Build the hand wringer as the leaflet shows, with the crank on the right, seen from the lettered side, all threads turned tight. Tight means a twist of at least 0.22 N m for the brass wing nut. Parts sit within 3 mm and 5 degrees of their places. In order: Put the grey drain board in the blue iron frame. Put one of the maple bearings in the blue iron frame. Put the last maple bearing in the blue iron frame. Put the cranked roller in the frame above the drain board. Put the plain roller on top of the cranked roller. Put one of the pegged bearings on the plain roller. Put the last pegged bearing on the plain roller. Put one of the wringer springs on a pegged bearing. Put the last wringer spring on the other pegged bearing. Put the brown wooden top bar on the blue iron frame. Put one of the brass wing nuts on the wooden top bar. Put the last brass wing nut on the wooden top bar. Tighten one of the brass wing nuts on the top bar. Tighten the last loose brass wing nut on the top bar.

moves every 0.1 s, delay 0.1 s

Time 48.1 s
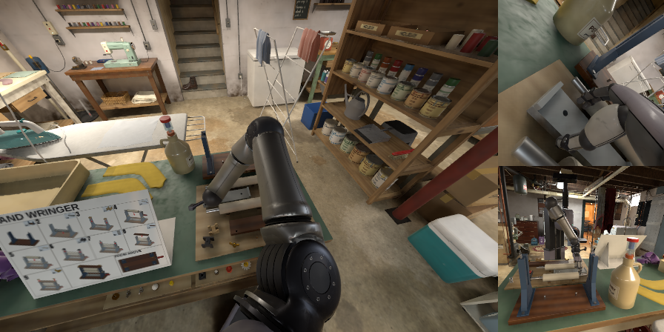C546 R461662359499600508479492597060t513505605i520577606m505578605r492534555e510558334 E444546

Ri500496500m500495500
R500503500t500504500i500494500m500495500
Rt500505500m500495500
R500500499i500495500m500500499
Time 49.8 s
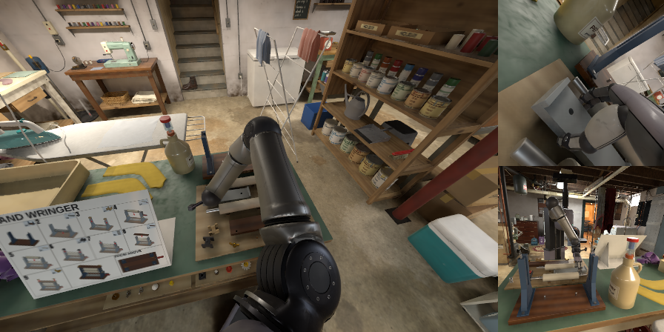C546 R461661359502600509479492597050t513508605i520570605m505570605r492534550e508558334 E444546

R498464498502500490500
R499466499502500490500
R498471499502500492500
R499481499r500501499
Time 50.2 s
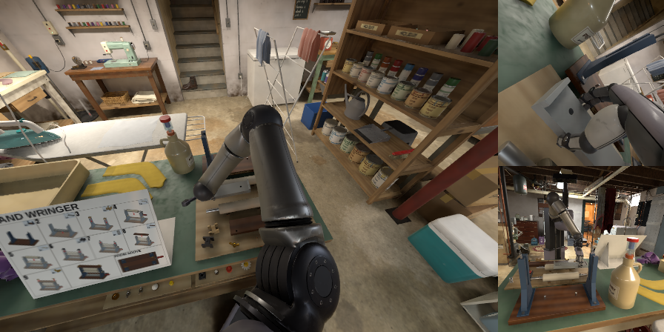C546 R460650359512599511478492597050t513508605i520570606m505570605r492535548e507550331 E444546

hold
R500495499
R500498499500500499500
hold
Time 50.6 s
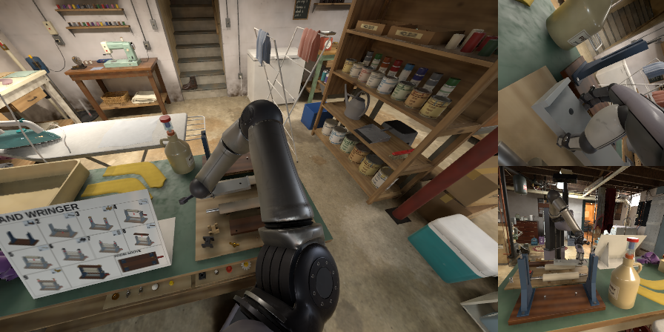C546 R460647359515598512478492597050t513508605i520570606m505570605r492536547e507547330 E444546

hold
R500488499
R500476500
R501462504
R503453508e525476491
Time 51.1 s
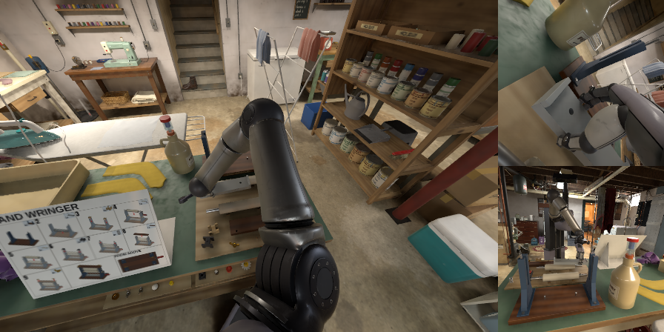C546 R460644359515598512477492597050t513508605i520570606m505570605r492536547e508545329 E444546

R505449515e529477490
R506451521
R507458527
R508465531500500500500
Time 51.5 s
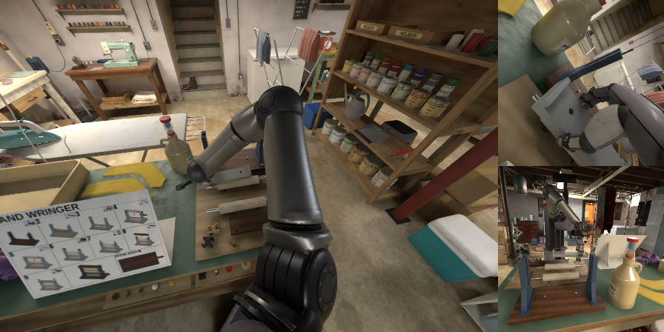C546 R461630363515598512477492597050t513508605i520570606m505570605r492536547e516538326 E444546

R509472535
R509477538
R510485542500500500500
R511493545
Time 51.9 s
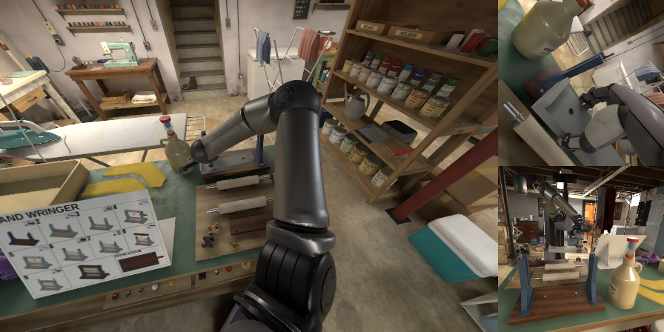C546 R464621374515598511477492597050t513508605i520570606m505570605r492536547e522536325 E444546

R511503546499500501500
R511511546
R509519544
R508526541
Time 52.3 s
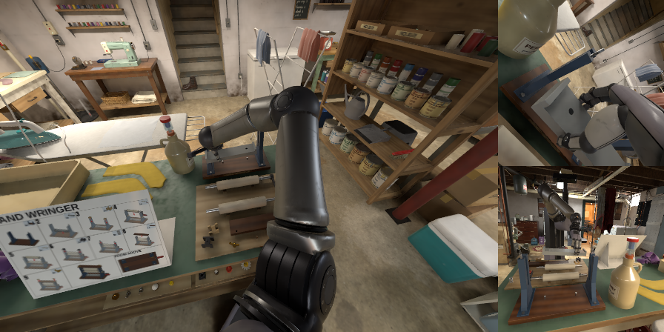C546 R467621388514599510477493597050t513508605i520570606m505570605r492536547e522540327 E444546

R506535538
R504542535
R502544531
R499543529
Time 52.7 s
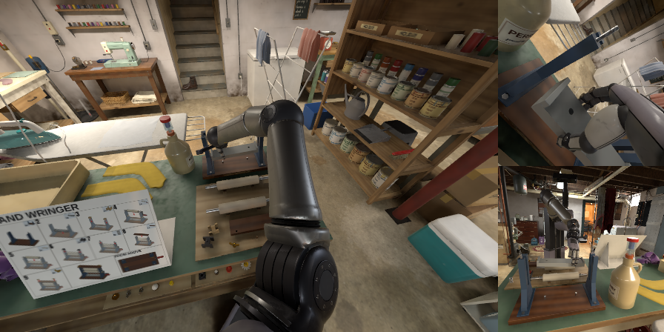C546 R469631401514599510478494597050t513508605i520570606m505570605r492536547e517548331 E444546

R496541530
R493539533
R492533532
R493527527
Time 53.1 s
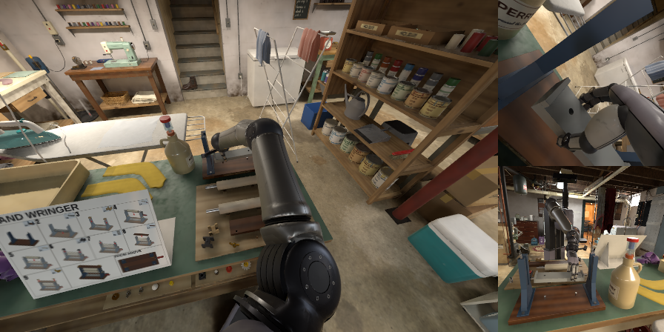C546 R469644411514599510478494597050t513508605i520570606m505570605r492536547e508562335 E444546

R496517517
hold
hold
hold
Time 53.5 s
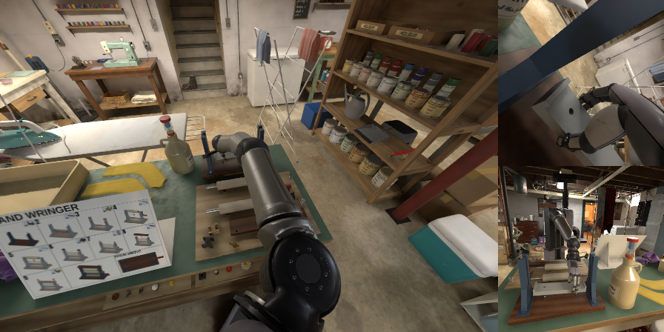C546 R467651418514599510478494597050t513508605i520570606m505570605r492536547e503574334 E444546

R500499498
hold
R500499498
R500502498500500502500
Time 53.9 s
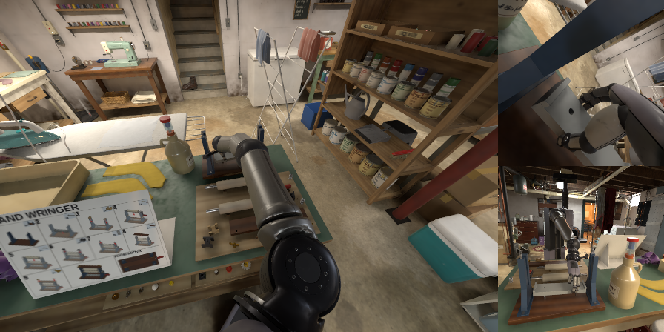C546 R467652419513599510478493597050t513508605i520570605m505570605r492536547e502575335 E444546

R500506498500501503500i497477495m500478494
R501509498499501504500
R501509498499500504500
R501507498
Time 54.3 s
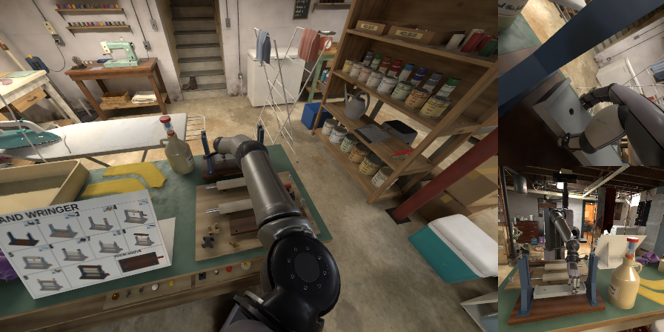C546 R467654419510599509478493597050t513508605i519570605m505570605r492536547e502576335 E444546

R501503498500500502500
R500500499
hold
hold
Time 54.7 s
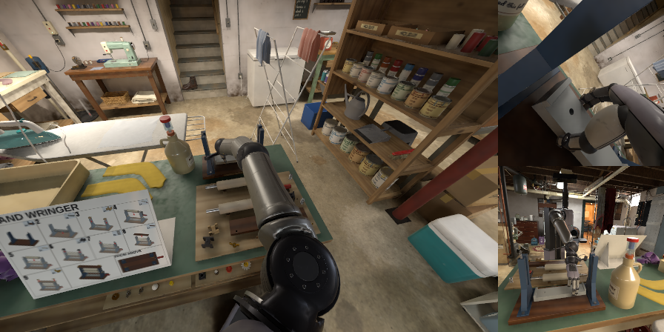C546 R467656419508599509478493597050t513508605i519570605m505570605r492536547e503578335 E444546

hold
R500499498501499498500
R500501498501499497500
R500503498501499497500
R500504498
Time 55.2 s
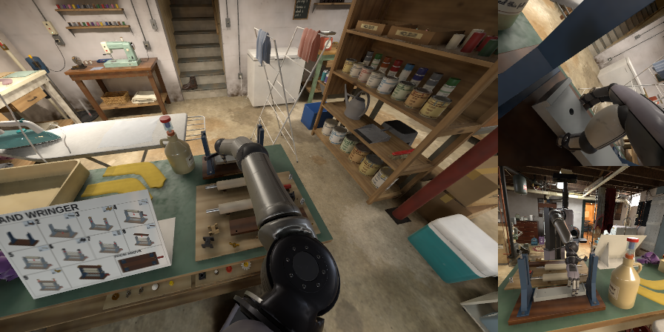C546 R467656419509599509478493597050t513508605i519570605m505570605r492536547e502578335 E444546

R499504498
R500504498500500499500t502543486m500479494
R500503498
hold
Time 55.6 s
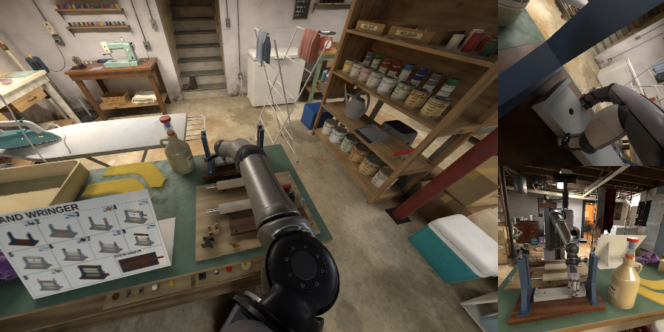C546 R467658418511599510477493597050t513508605i519570605m506570605r492536547e501580334 E444546

hold
hold
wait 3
R501498497
hold
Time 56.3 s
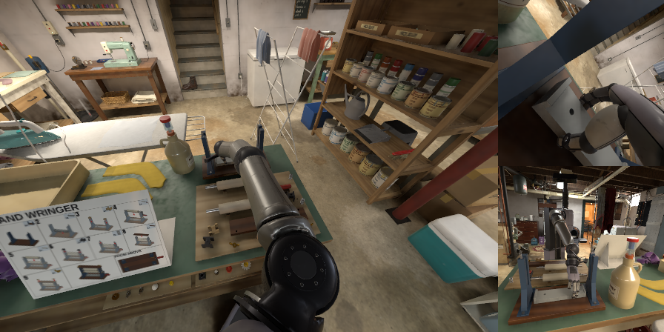C546 R467658418511599510477493597050t513508605i519570605m506570606r492536547e501581334 E444546

hold
hold
hold
R501500498500500499500
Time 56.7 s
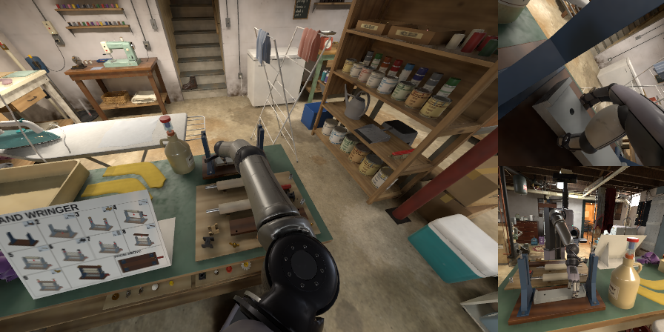C546 R467658418511599510477493597050t513508605i519570605m506570606r492536547e501580334 E444546

R501503498500500498500
R500505497
R500506497501501498500
R500504497
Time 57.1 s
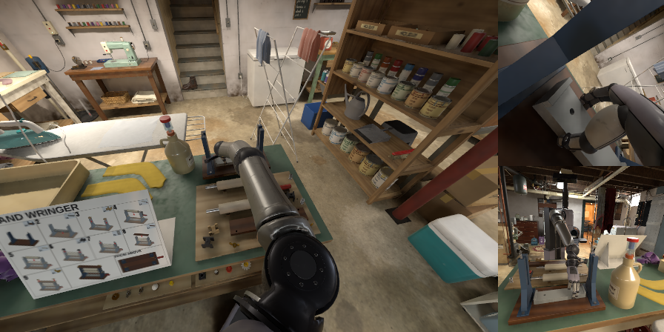C546 R467659418512599510477493597050t513508605i519570605m506571606r492536547e501582334 E444546

Rt501533492i499482498m499483496
Rt500512499i500494500m500494499
Rt500499500i500501500m500501500
Rt500498500i500502500m500502500
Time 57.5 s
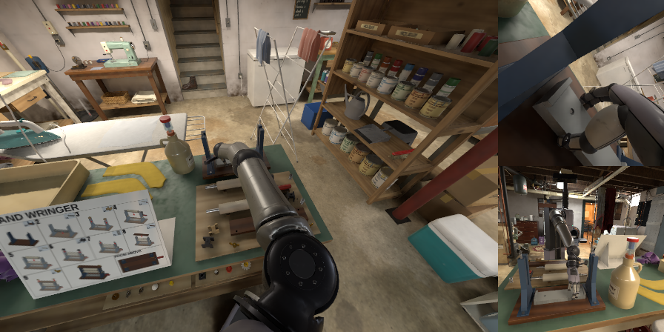C546 R467661418513599510478493597050t512508605i519571605m506571606r492536547e500583333 E444546

Rt500497500i499503500m500503500
Rt500496500i499503500m500503500
Rt500489499i500511500m500511499r500499504
Rt500492499i501510500
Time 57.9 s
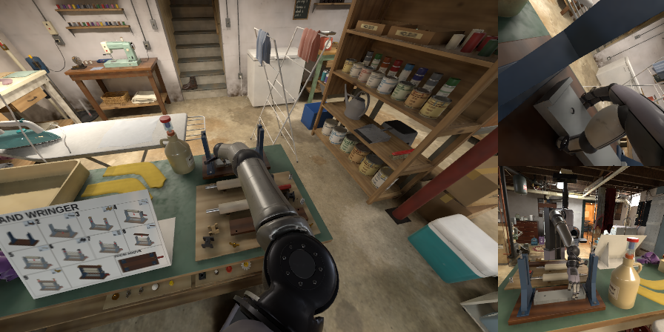C546 R467661418513599510478493597057t513505605i519575605m506575606r492536547e500583333 E444546

Rt500495500i501505500m500505500r500499504
Rt501500500i501497500m500498500r500499505
Rt500501500
Rt500502500
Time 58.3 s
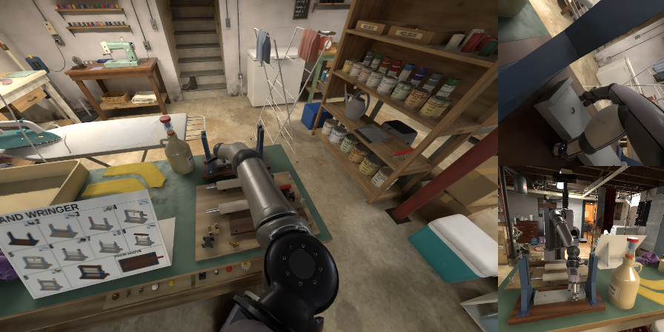C546 R467661418513599510478493597072t513497604i519582605m506582605r492534552e499583333 E444546

Rr500500502
hold
hold
R499491499
R498483499499499500500
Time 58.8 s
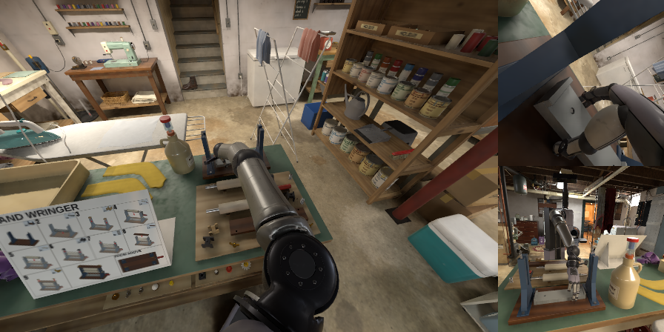C546 R467661418513599510478493597068t513499604i520580605m506580605r492534556e500583333 E444546

R496471498
R495462496t500506500i500496500m500496500
R495458493499502502500t500513500i500489500m500488500
R497458490498505503500t500513500i500489500
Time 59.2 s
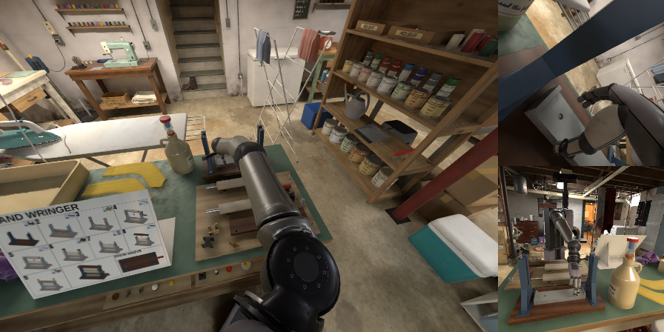C546 R465652418513599509477494597064t513501604i520578605m506578605r492534556e501577334 E444546

R497463487496509505500t500505500i500489500m500489500
R498470485495512507500t500504500i500495500m500495500
R498478483494514507500i500499500m500499500
R498484482494515508500t501513499i500496500m500495499r500500498
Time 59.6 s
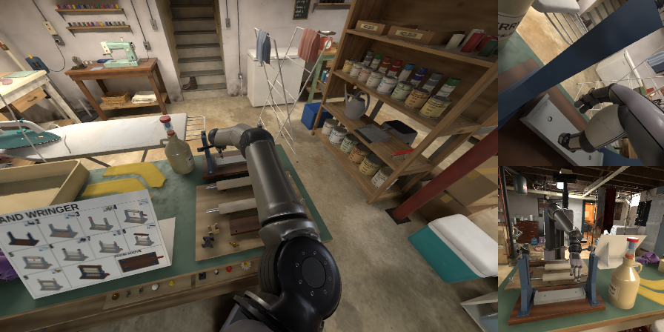C546 R464642414508600505487496599043t513511604i520566606m506566605r492534556e505567335 E444546

R498489480493517508500t500502500i500498500m500498500r500499500
R499492478492519509500t501511498i500492499m499493498r500500498
R500494476492521509500t499496500i500501499m500501500r500500501
R501496475492522509500i500502500
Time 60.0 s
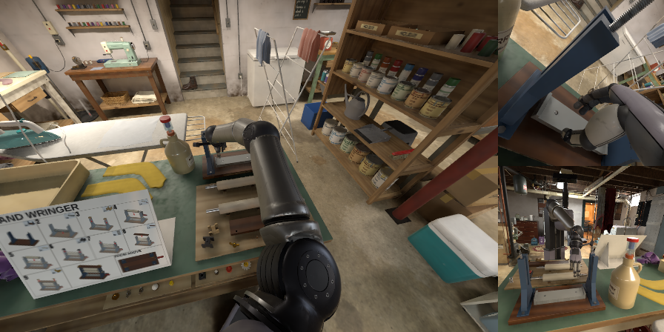C546 R464638408499600496506504600030t513519604i520562605m505562604r492534554e508561334 E444546

R502498475492523509500
R503499475492524508500
R504501475493524507500e504490498
R505502475493525506500e503490497
